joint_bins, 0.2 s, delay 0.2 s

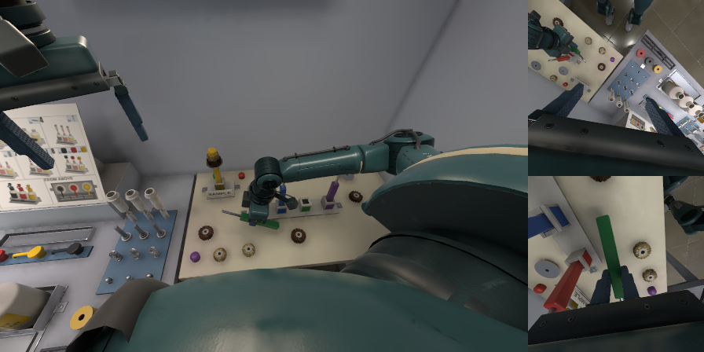R joints 52 54 -79 118 59 -71 7, 380 -175 94, 12 17 -98, -84 54 -1, 19. L joints 118 22 -91 94 -63 98 -107, 414 49 448, 0 0 -100, 0 100 0, 110. Torso joints 494. Base. Head -31 47. Camera 97 -41 621, 58 -35 -73, -52 -85 0

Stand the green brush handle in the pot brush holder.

100 153 136 147 84 175 166 3 128 128 128 128 128 128 128 255 128 128 128 128 128 128
